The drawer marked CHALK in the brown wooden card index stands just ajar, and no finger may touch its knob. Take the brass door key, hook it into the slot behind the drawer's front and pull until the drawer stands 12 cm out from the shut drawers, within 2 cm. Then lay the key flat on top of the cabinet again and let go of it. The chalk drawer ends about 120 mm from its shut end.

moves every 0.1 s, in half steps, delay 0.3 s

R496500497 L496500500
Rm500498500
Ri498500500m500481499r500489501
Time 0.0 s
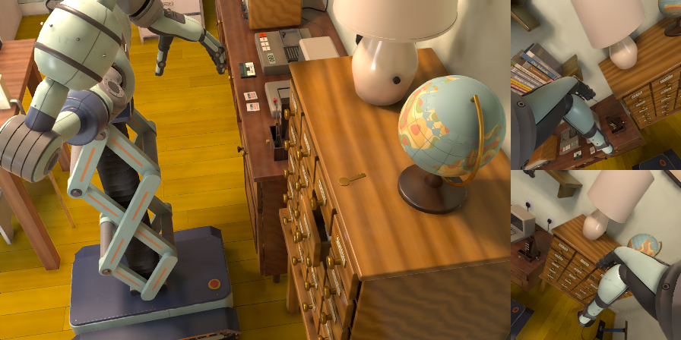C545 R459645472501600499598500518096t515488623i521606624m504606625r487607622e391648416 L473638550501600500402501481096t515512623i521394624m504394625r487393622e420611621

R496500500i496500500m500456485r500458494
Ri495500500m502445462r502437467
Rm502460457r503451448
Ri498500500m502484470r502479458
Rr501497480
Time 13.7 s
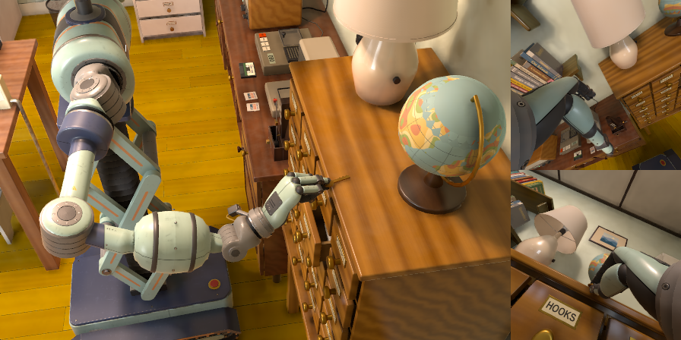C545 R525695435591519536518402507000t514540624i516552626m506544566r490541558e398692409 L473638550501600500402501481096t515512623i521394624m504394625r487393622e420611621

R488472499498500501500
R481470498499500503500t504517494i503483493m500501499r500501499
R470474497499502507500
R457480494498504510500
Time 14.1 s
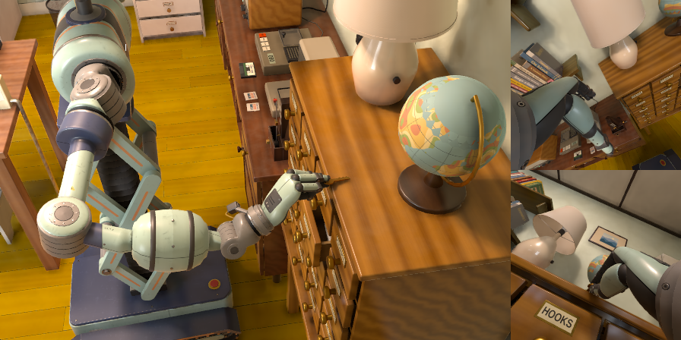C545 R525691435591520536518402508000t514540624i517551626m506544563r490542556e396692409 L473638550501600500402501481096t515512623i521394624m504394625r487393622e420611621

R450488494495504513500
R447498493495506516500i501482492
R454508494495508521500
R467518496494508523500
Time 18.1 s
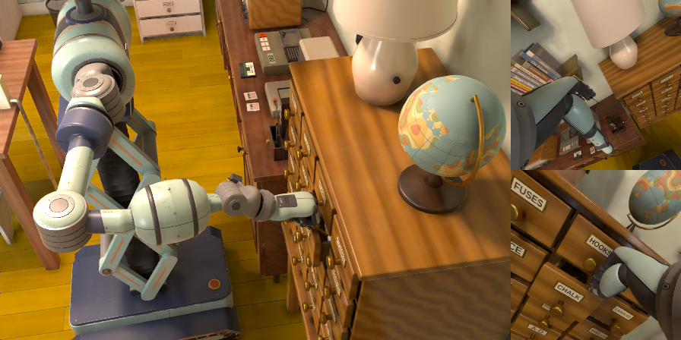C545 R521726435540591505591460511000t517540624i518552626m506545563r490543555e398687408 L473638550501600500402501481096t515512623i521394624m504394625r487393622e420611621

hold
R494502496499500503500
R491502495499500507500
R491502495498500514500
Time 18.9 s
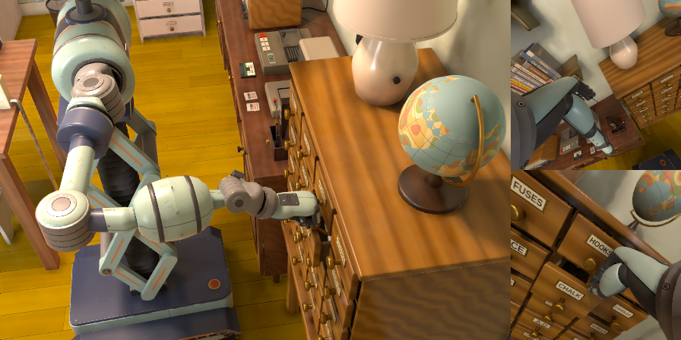C545 R520726435530595504595470512000t518539625i518553626m506545563r490543555e400686408 L473638550501600500402501481096t515512623i521394624m504394625r487393622e420611621

R464504491495500527500t503517493
R462506490497500521500
R460506491496500515500
R457508490498500510500
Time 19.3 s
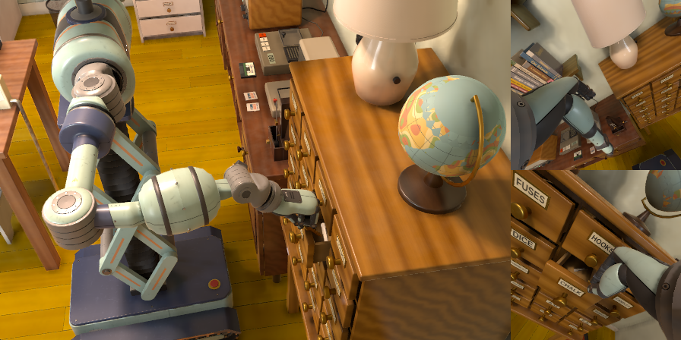C545 R515726434512599502598488513000t518538625i518553626m506545563r490543555e402685409 L473638550501600500402501481096t515512623i521394624m504394625r487393622e420610621

R457508490499500507500
R457508490499502507500
R462508490e503506501
R466508490498500505500
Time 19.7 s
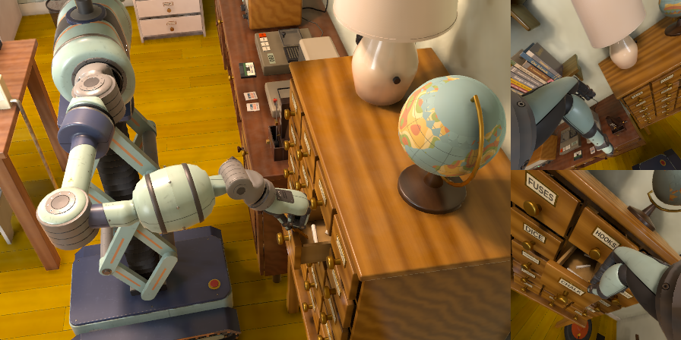C545 R509726433508600501599492513000t518538625i518553626m506545563r490543555e398685408 L473638550501600500402501481096t515512623i521394624m504394625r487393622e420610621

R474508493
R481508494
hold
hold
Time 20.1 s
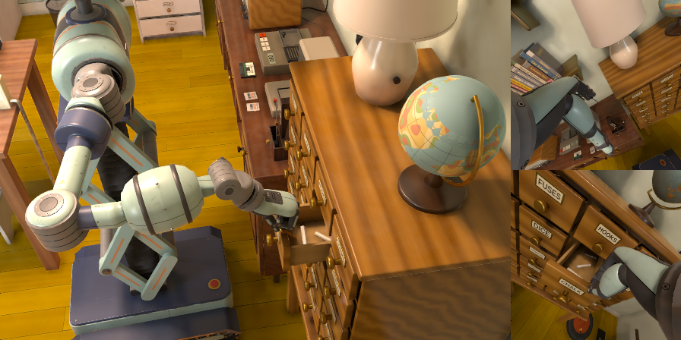C545 R503726433506600500599494513000t518538625i518553626m506545563r490543555e394686408 L473638550501600500402501481096t515512623i521394624m504394625r487393622e420611621

hold
hold
hold
R490508494t503522492i503477490
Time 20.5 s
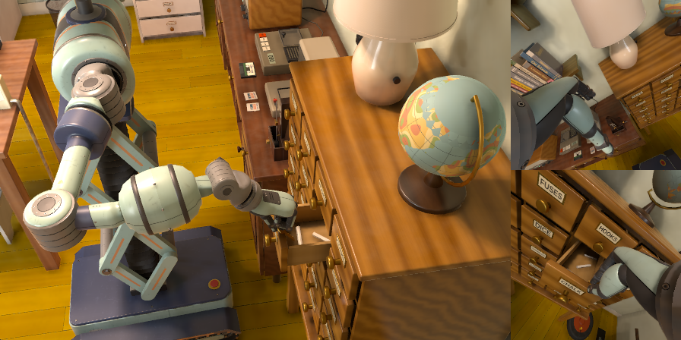C545 R503726433506600500599494513000t518538625i518553626m506545563r490543555e394686408 L473638550501600500402501481096t515512623i521394624m504394625r487393622e420611621

R488508495t503525490i503474488
R486508494t503525489i504474487
R483508493t504526489i505474488
R483508493
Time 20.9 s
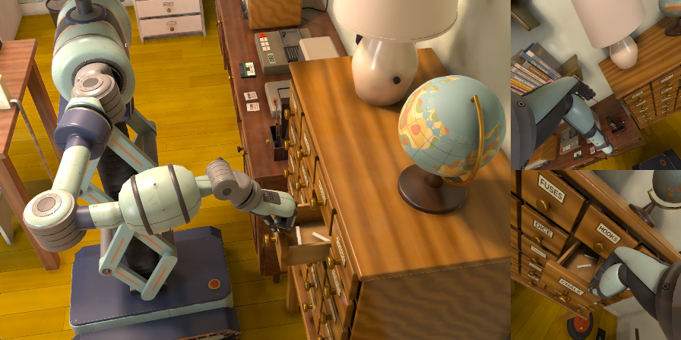C545 R503726433506600500599494513000t517538625i516553626m506545563r490543555e393686408 L473638550501600500402501481096t515512623i521394624m504394625r487393622e420611621

R483508493
R486508494
R488508493
hold
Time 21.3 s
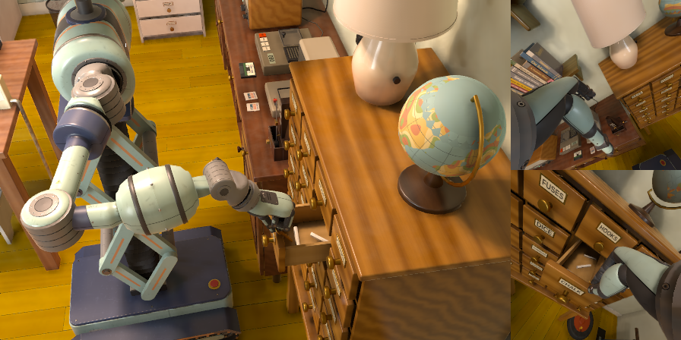C545 R501726432506600500599494513000t517538625i517553626m506545563r490543555e392687409 L473638550501600500402501481096t515512623i521394624m504394625r487393622e420611621

hold
hold
R493506495
R497504495
R503496496500502500500
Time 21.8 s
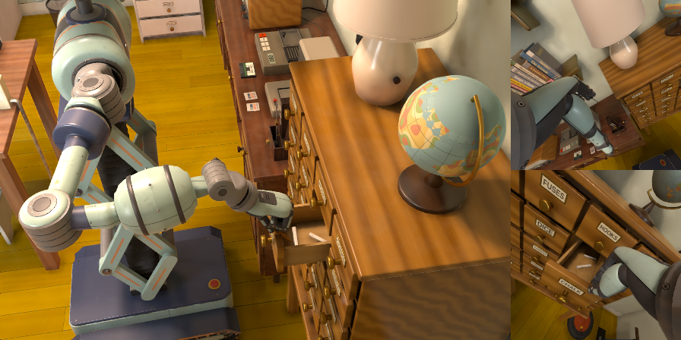C545 R501726432506600500599494513000t517538625i517553626m506545563r490543555e392687409 L473638550501600500402501481096t515512623i521394624m504394625r487393622e420611621

R504488496502502495500
R505474497502502486500
R504462498503500479500
R502452499504500471500t503523490
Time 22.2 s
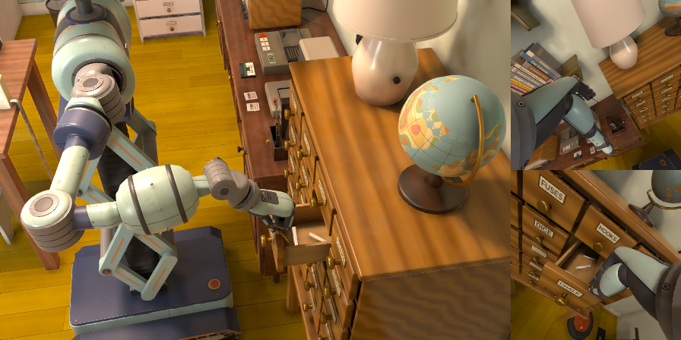C545 R503724432508600501599492513000t516540625i517551626m506545563r490543555e392686409 L473638550501600500402501481096t515512623i521394624m504394625r487393622e420611621

R500450500506500466500e492514502
R499452498506500463500
R499454498507500461500
R499454498507500461500
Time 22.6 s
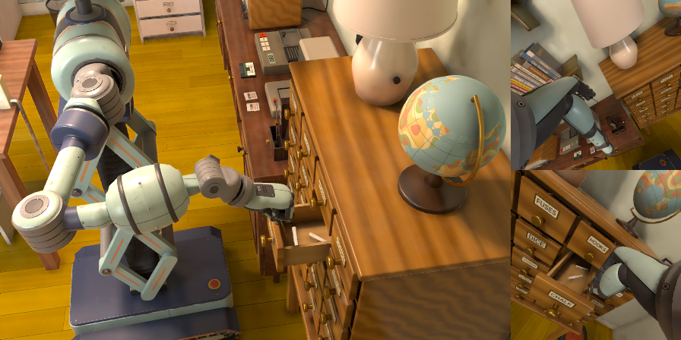C545 R504716432526596503596474512000t516540624i517551626m506545563r490543555e386689409 L473637550501600500402501481096t515512623i521394624m504394625r487393622e420611621

R497454499506500459500
R497454499506502459500
R499456498507500461500
R500456496507500461500e504514500
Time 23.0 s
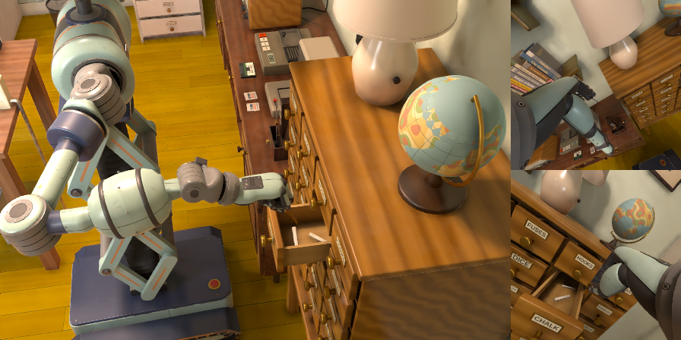C545 R505706432553585506584447511000t516540624i517551626m506545563r490543555e378693411 L473638550501600500402501481096t515512623i521394624m504394625r487393622e420611621

R502460495506500459500e513522500
R504460498506500459500
R506462499507500461500
R511460499506500462500
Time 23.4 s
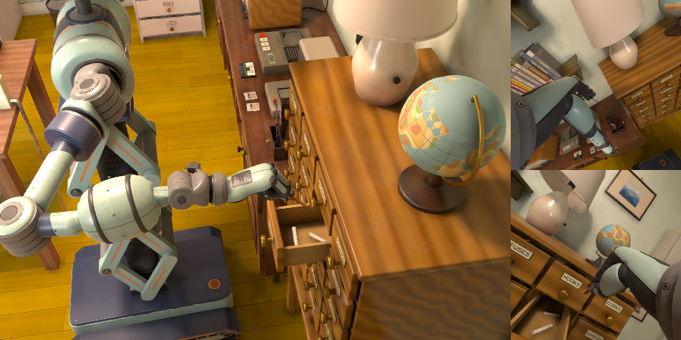C545 R507696432575566509565425508000t516540624i517551626m506545563r490543555e373696413 L473638550501600500402501481096t515512623i521394624m504394625r487393622e420611621

R513466500506500462500
R518474500505500464500
R526482503505500469500
R533494504504500476500
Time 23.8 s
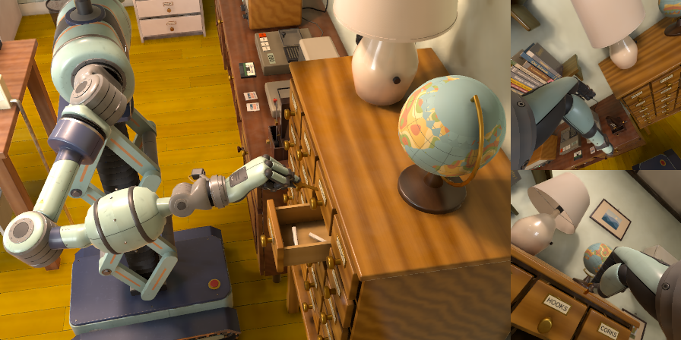C545 R510688433590542510542409505000t516540624i517551626m506545563r490543555e377714416 L473637550501600500402501481096t515512623i521394624m504394625r487393622e420611621

R538506506502500481500
R536518505503500487500
R529524504503500492500
R516526501500500496500
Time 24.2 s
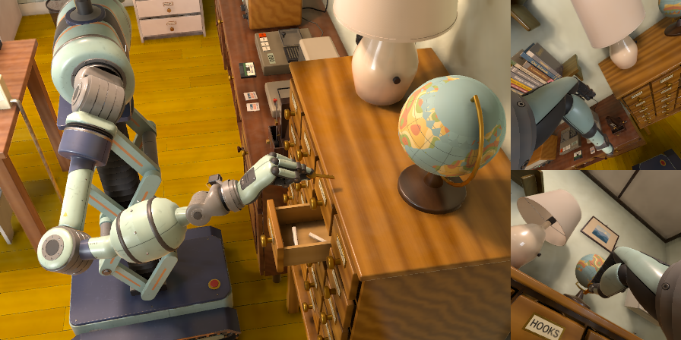C545 R518687434596525511524403503000t516540624i517551626m506545563r490543555e388728421 L473638550501600500402501481096t515512623i521394624m504394625r487393622e420611621

R506524499
R501518497
R499512498
hold
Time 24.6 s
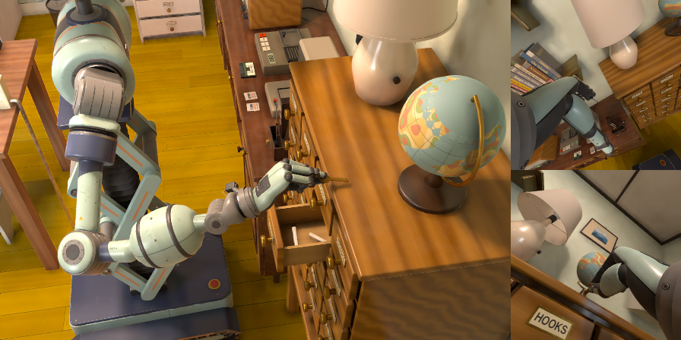C545 R523692434597521511521402503000t516540624i517551626m506545563r490543555e393733424 L473638550501600500402501481096t515512623i521394624m504394625r487393622e420611621

hold
hold
R497502499
R499506498502498499500t502523490i505475488
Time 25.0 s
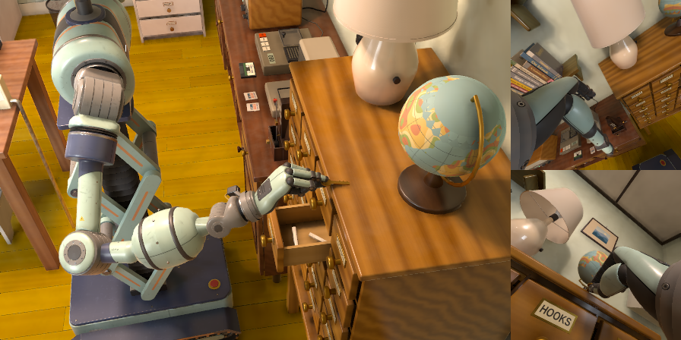C545 R524693434597521511521402503000t516540624i517551626m506545563r490543555e393733424 L473638550501600500402501481096t515512623i521394624m504394625r487393622e420611621

R501510497501498497500
R502510499
R502510499
R499506498502500499500
R497504499
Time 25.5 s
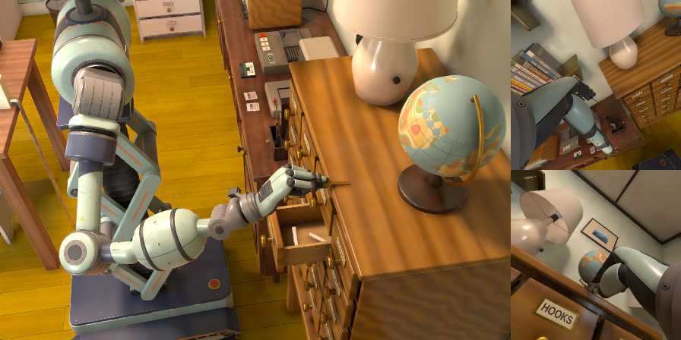C545 R524695434597520512520402503000t515540624i517551626m506545563r490543555e394734424 L473638550501600500402501481096t515512623i521394624m504394625r487393622e420611621

R497504499500500500500
hold
hold
R497498499
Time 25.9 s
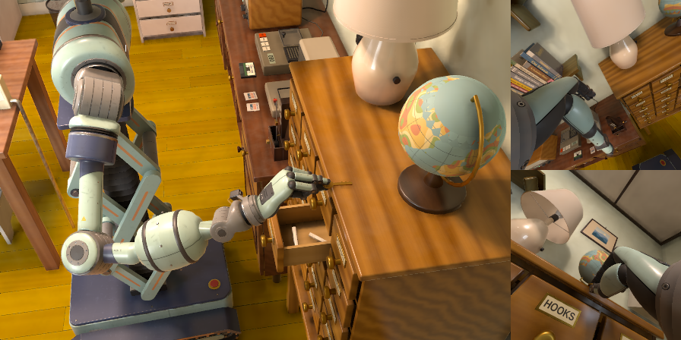C545 R525696435597519512518402502000t515540624i517552626m506545563r490543555e394735425 L473637550501600500402501481096t515512623i521394624m504394625r487393622e420611621

hold
R497500499500500500500
hold
Rt503521491i504477489
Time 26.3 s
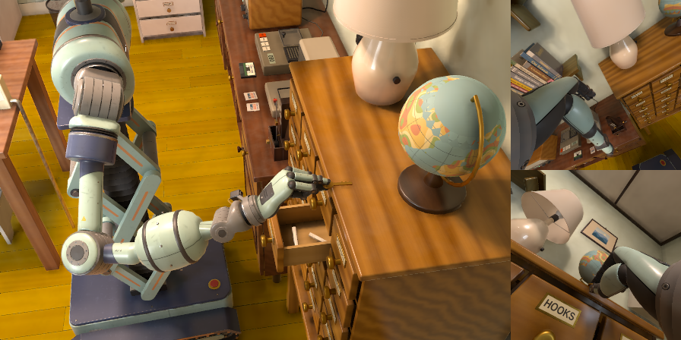C545 R525696435597519512519402502000t515540624i517551626m506545563r490543555e394734425 L473638550501600500402501481096t515512623i521394624m504394625r487393622e420611621

Rt501509497i502489496
Rt500499500i499500500
Ri499500500
Ri500501500
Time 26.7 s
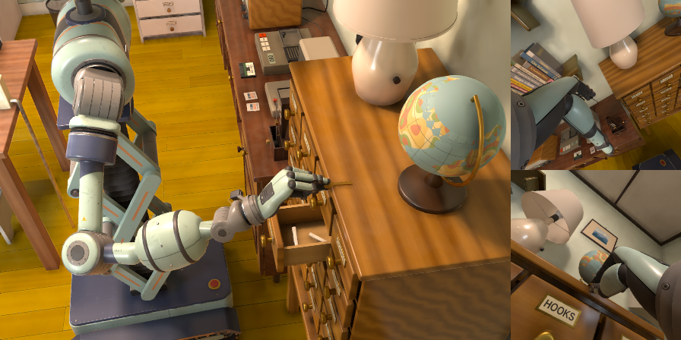C545 R525696435598518512518402502000t515540624i517552626m506545563r490543555e394735425 L473637550501600500402501481096t515512623i521394624m504394625r487393622e420611621

Rt500500499
Rt500499500i500502500
R495498498t500495500i499508500m500500502r500499502
Rt500491499i498513498m500499506r500499505
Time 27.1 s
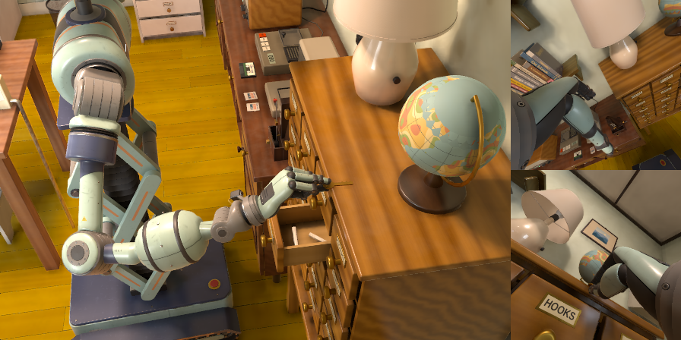C545 R525696435597519512519402502000t515538625i516553626m506545563r490543555e394734425 L473638550501600500402501481096t515512623i521394624m504394625r487393622e420611621

Rt500489500i498518499m500498507r500499506
Rt500489500i499512499m500500504r500499505
Rt500490500i500509500m500500502r500499505
Rt500490500i500507500m500500502r500499504
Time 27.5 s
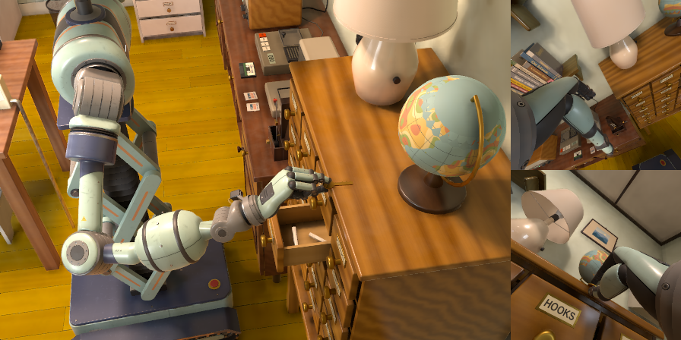C545 R525696434597519512519402502006t515531624i516561625m506544567r490542559e394734425 L473638550501600500402501481096t515512623i521394624m504394625r487393622e420611621

Rt500489500i500509501m500500502r500499503
Rt500493500m500500504
Rt500497500
hold
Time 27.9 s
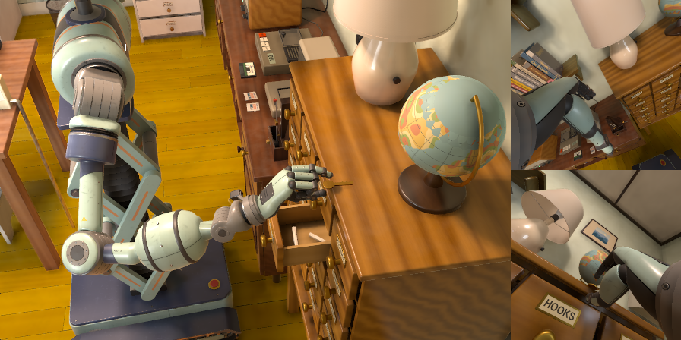C545 R525696435597519512519402503026t515518624i515575625m506543571r490541565e394734425 L473638550501600500402501481096t515512623i521394624m504394625r487393622e420611621

hold
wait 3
R496500497499500503500
R496502497499500507500
R496500497498500514500
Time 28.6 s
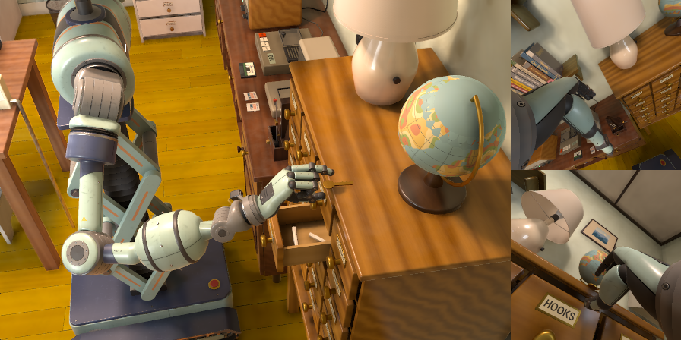C545 R525696434597519512519402503033t515513624i515580626m506543574r490540566e394734425 L473638550501600500402501481096t515512623i521394624m504394625r487393622e420611621

R495498498497500521500
R494496496496500529500
R493496495496500533500
R495494494495500536500
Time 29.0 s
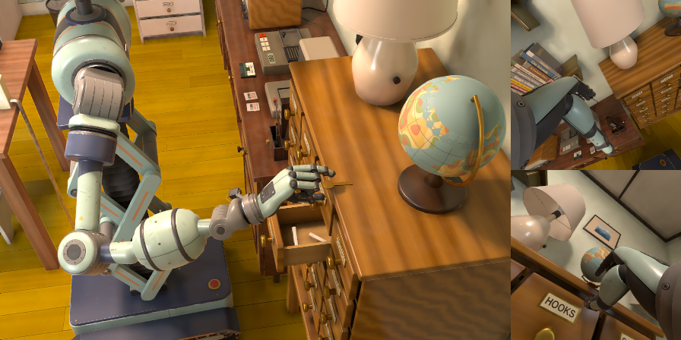C545 R525696434594531512531405504033t515513624i515580626m506543574r490540566e393729421 L473638550501600500402501481096t515512623i521394624m504394625r487393622e420611621

R496494496494500537500
R497492495494502537500
R500492496494502537500
R503492496495500536500
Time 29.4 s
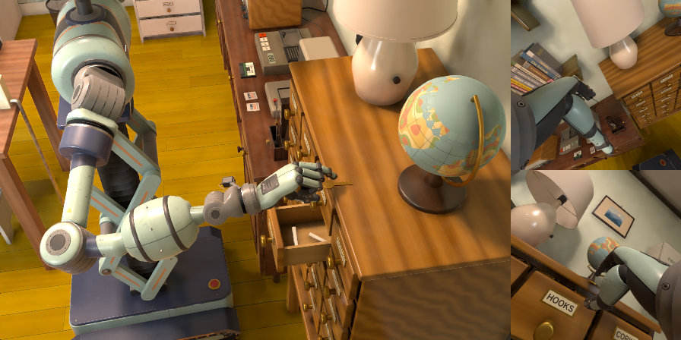C545 R524696434585552511551414507033t515513624i515580626m506543574r490540566e391711413 L473638550501600500402501481096t515512623i521394624m504394625r487393622e420611621

R503492496495500536500
R501490497494500534500
R501490497495500531500
R502492499497500521500
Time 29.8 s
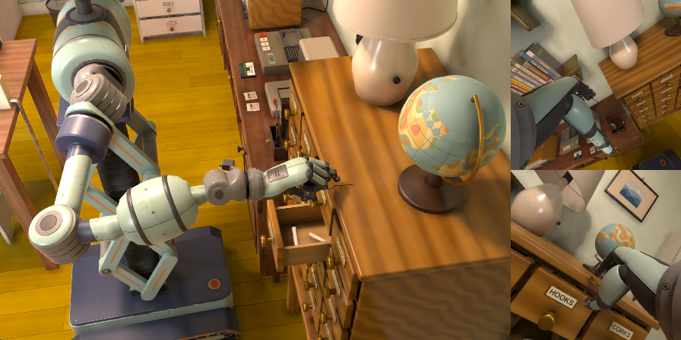C545 R525696433569572508572431509033t515513624i515580626m506543574r490540566e394696409 L473638550501600500402501481096t515512623i521394624m504394625r487393622e420611621

R500496500498500514500
R497498499497500508500
hold
hold
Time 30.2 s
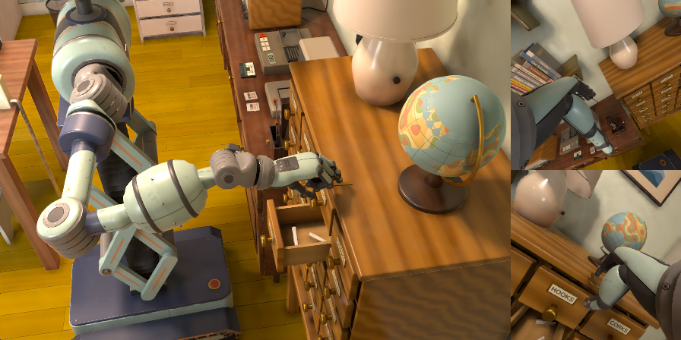C545 R525695434555583507582444511033t515513624i515580626m506543574r490540566e399692409 L473638550501600500402501481096t515512623i521394624m504394625r487393622e420611621

hold
R498500501502500499500
R499502503
R499504503
R498506501
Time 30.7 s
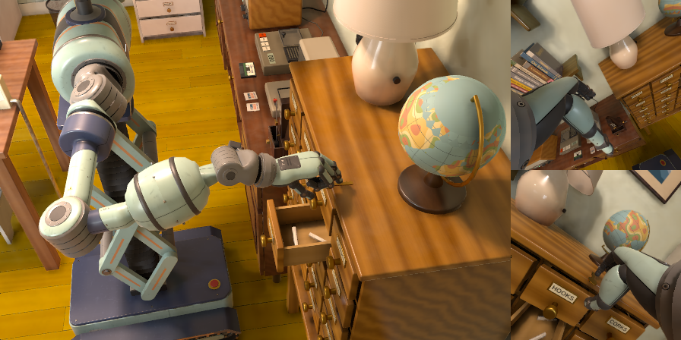C545 R525695434554584506583446511033t515513624i515580626m506543574r490540566e400691409 L473638550501600500402501481096t515512623i521394624m504394625r487393622e420611621

R496508500
R495510498
R496510497e528498502
R497496499e527488500 L496500500
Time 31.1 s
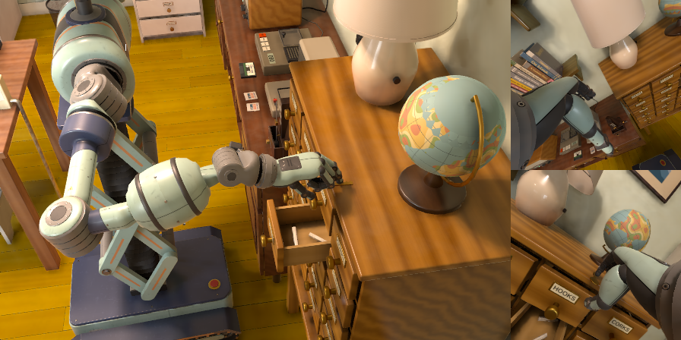C545 R526696434554584507583446511033t515513624i515580626m506543574r490540566e400691409 L473638550501600500402501481096t515512623i521394624m504394625r487393622e420611621

L497500499
Ri500497499
hold
hold
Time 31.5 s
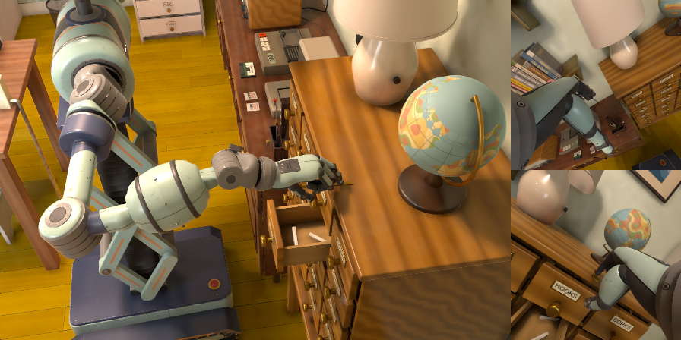C545 R525697434554584507583445511034t515513624i515581626m506543574r490540566e400691409 L473638550501600500402501481096t515512623i521394624m504394625r487393622e420611621

hold
R499500498
R506500499i500500501
R509500500i501500501
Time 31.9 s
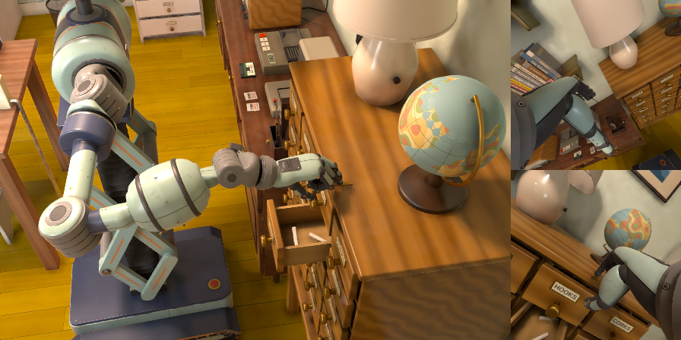C545 R525697434554584507583445511033t515513624i515580625m506543574r490540566e400691409 L473638550501600500402501481096t515512623i521394624m504394625r487393622e420611621

R512500501
R512500501
R512500501
R510500502i500499500
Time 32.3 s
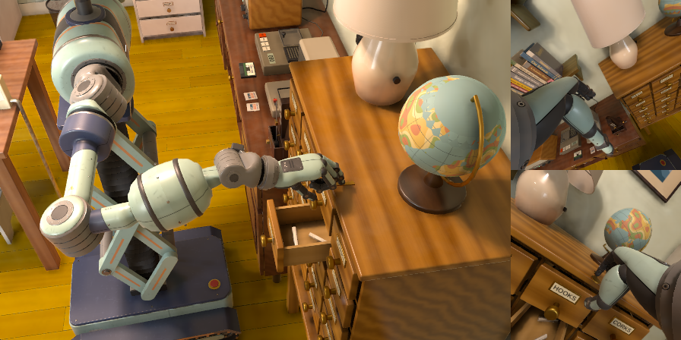C545 R527697434554584507583445511034t515513624i515580626m506543574r490540566e401690409 L473638550501600500402501481096t515512623i521394624m504394625r487393622e420611621

R509498500
R504494498
R499490498
R497484499
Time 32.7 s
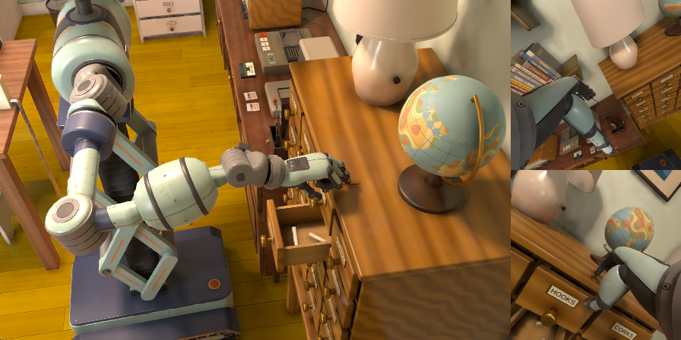C545 R530697435554584507583445511034t515513624i515581626m506543574r490540566e404689409 L473638550501600500402501481096t515512623i521394624m504394625r487393622e420611621

R497480499
R496484500
hold
hold
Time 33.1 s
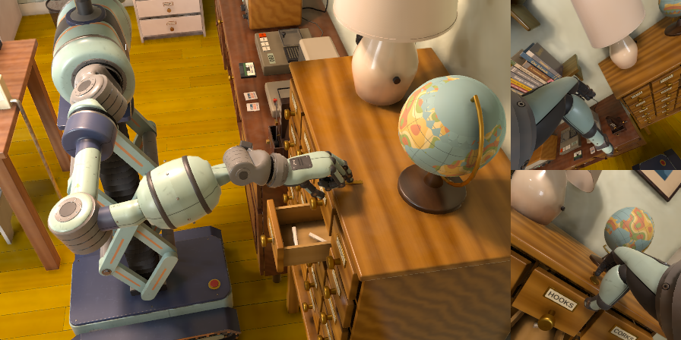C545 R531695435554584507583446511033t515513624i516580626m506543574r490540566e405689409 L473638550501600500402501481096t515512623i521394624m504394625r487393622e420611621

hold
R495492498t500497500i499504500
R490484498t500493500i499507500
R482474495t501490500i500510500
R472464494t500489500i500511500
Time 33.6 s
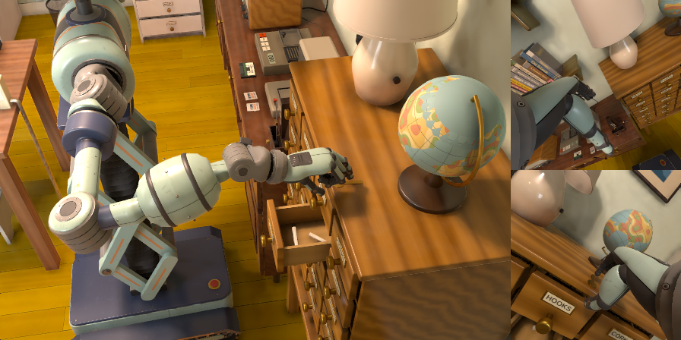C545 R531694435554584507583446511033t515513624i516580626m506543574r490540566e405689409 L473638550501600500402501481096t515512623i521394624m504394625r487393622e420611621

R461454488t500492500i500508500
R449450483t500495500
R437452477
R431454474e489512501
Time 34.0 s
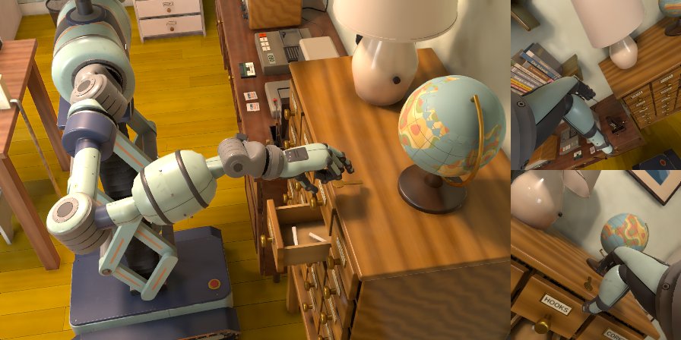C545 R526687433554584507583445511053t515500624i515594626m506543574r490540566e402690409 L473638550501600500402501481096t515512623i521394624m504394625r487393622e420611621

R434458475
R445466478502500499500
R460480482503502501500e487476497
R474488488e482450495
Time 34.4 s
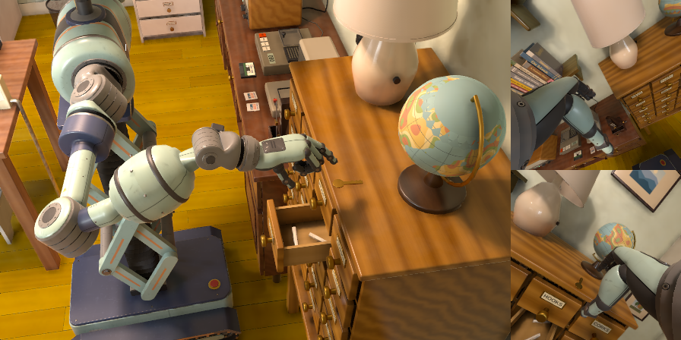C545 R514679429554584507583445511055t515498624i515595626m506543574r490540566e396694409 L473638550501600500402501481096t515512623i521394624m504394625r487393622e420611621

R485492496e489442496
Re505462497
hold
hold
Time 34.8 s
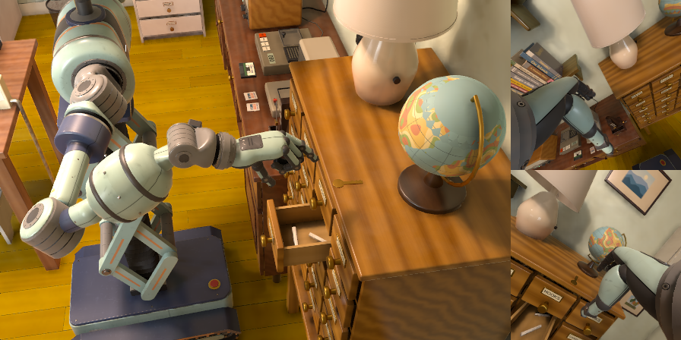C545 R507675427554584507583446509055t515498624i515595626m506543574r490540566e388688409 L473638550501600500402501481096t515512623i521394624m504394625r487393622e420611621

hold
hold
hold
hold
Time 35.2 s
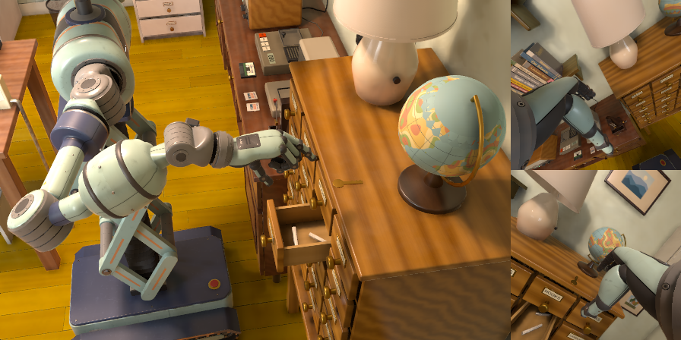C545 R507674427554584507583445510055t515498624i515595626m506543574r490540566e387687409 L473638550501600500402501481096t515512623i521394624m504394625r487393622e420611621

hold
R496498497
hold
hold
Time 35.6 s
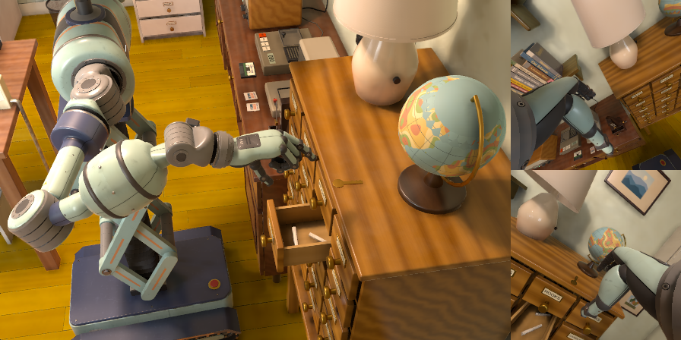C545 R506674427554584507583445510055t515498624i515595626m506543574r490540566e387687409 L473638550501600500402501481096t515512623i521394624m504394625r487393622e420611621

hold
hold
hold
hold
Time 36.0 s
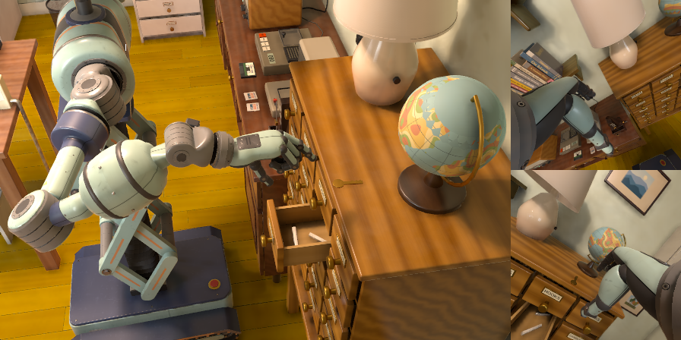C545 R506674427554584507583445510055t515498624i515595626m506543574r490540566e387687409 L473638550501600500402501481096t515512623i521394624m504394625r487393622e420611621

hold
hold
hold
hold
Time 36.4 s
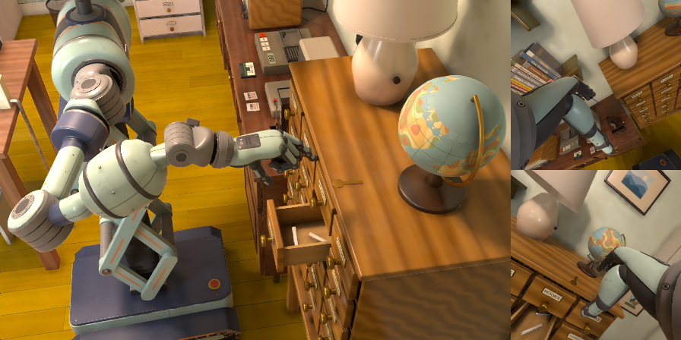C545 R506674427554584507583445510055t515498624i515595626m506543574r490540566e387687409 L473638550501600500402501481096t515512623i521394624m504394625r487393622e420611621

done
